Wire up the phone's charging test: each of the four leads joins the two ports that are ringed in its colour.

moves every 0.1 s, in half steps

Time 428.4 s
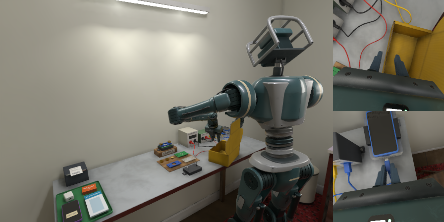C513 R641640656472586543583500555012e698568576 L581622560523593529579500439034e511558498

R495500508
R495500508
R495500508
R495500508
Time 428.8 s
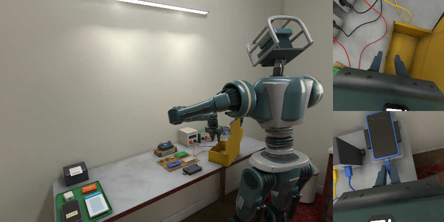C513 R639641657472586542584500555012e695568576 L581622560523593529579500439034e511558498

R494498510
R492498514 L499500502
R491498515
R489498514
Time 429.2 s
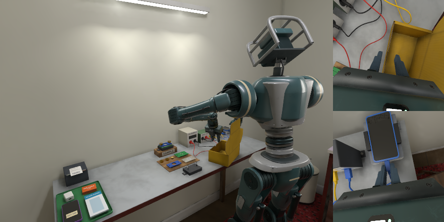C513 R639641659472587541584501555012e692568576 L581622560523593530579500439034e511558499

R488498516
R486498519
R485498524
R498504503500500500500
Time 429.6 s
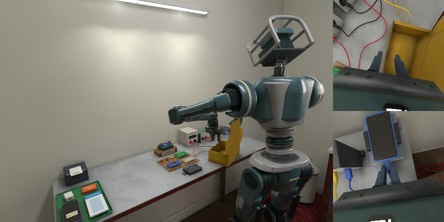C513 R639641659473587540584501555012e690568576 L581622560523593530579500439034e511558499

hold
hold
hold
hold
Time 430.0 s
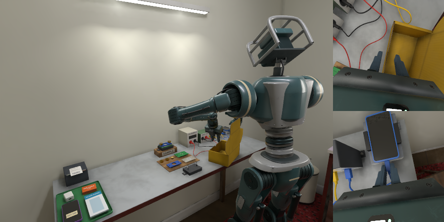C513 R639641659473587541584501555012e691568577 L581622560523593530579500439034e511558499

hold
R499504502 L501520503500500500489
R501506498500500500511 L501540503500500500483
R502506497 L502546501
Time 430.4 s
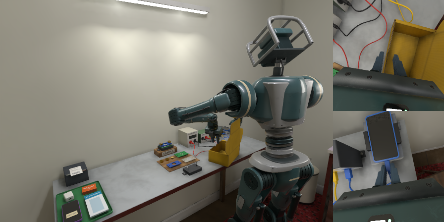C513 R639641659473587541584501555016e692568577 L581626560523593529579500439022e511560499

R502500497 L502542501500500500492
R506482490 L503538499
R512466481500500500503 L500530500500500500492
R516444477 L498516499
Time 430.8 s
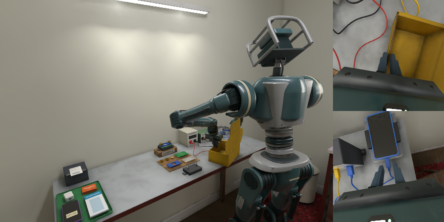C513 R640637656473587541584500555026e698567576 L581635561523593529579500439005e513564499

R514424478499500502507
R508410486 L497502498500494500500
R502404497498500499505 L492502497500484500500
R498408503 L488502497500476500500
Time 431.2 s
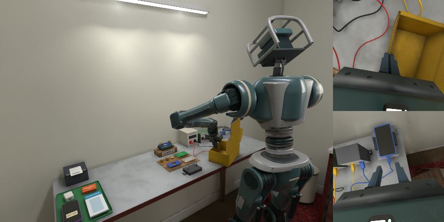C513 R643618653473587541584500555038e709559577 L581635560521593531582500443003e513564498

R495420504 L485500498500470500500
R498440503 L485500498500466500500
R498458503 L488500497500464500500
R499480502 L491500499500464500500e503508499
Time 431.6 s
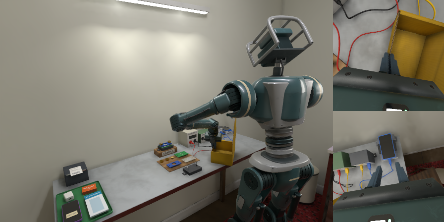C513 R642605654473587540584500555038e710553579 L577635559513593535594500465003e513567495

R499494502500500500503 L492500502500466500500
R500502500 L493500503500466500500
L495500504500464500500
L498500503500464500500
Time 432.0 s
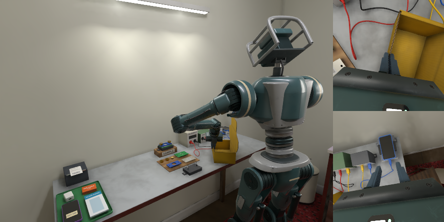C513 R642604654473587541584500555041e710553579 L576635560503593537600500491003e515570496

L500498504500464500500
L501500506500464500500
L504500509500466500500
L506500509500466500500
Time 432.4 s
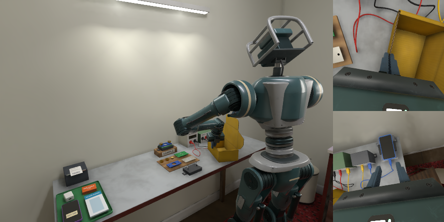C513 R642604654473587540584500555041e710553579 L576635561493593537598500517003e519574499

L507498511500464500500
L508500510500468500500
L509500508500472500500
L507500507500478500500e516508517
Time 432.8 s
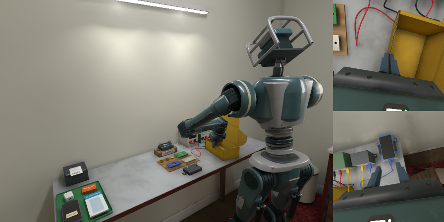C513 R642604654473587540584500555041e710553579 L578635563484593534591501541003e525579503

L506500506501486498517
hold
L502500501500498500500
hold
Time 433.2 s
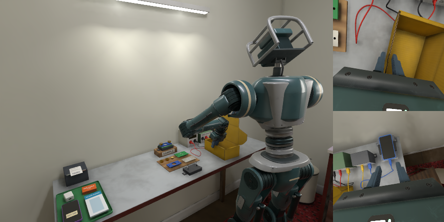C513 R642604654473587540584500555041e710553579 L578635564482593533588500547020e526579504

hold
hold
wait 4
L498476499
L497450501502500501504
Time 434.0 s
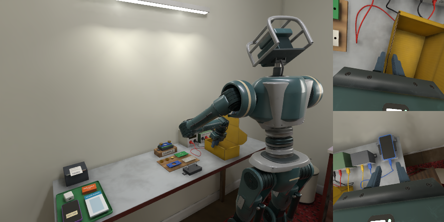C513 R642604654473587540584500555041e710553579 L578633564482593533588500547020e526579505

L486428508
R503500499 L473414514503500502507
L454408521503500502500
R500500500 L442410525503500502506
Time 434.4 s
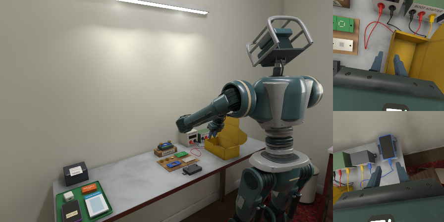C513 R642604654473587540584500555041e710553579 L573615567481592535588500547031e521572506

L438418528505500503500
L445430525505500503503
L461448518
L473464514502500501500
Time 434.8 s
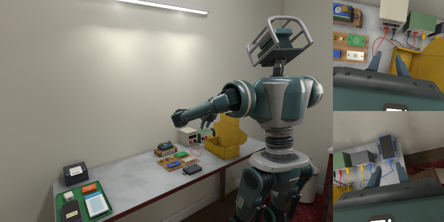C513 R642604654473587540584500555041e710553579 L561600572480590538588500547040e515563504

L486482508
hold
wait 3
L501502498
hold
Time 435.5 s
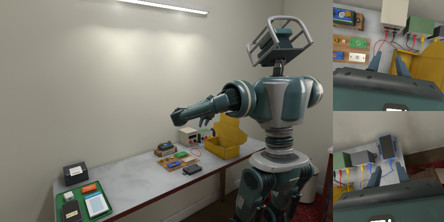C513 R642604654473587540584500555041e710553579 L560598573480590539588500547040e515562504

hold
hold
hold
hold
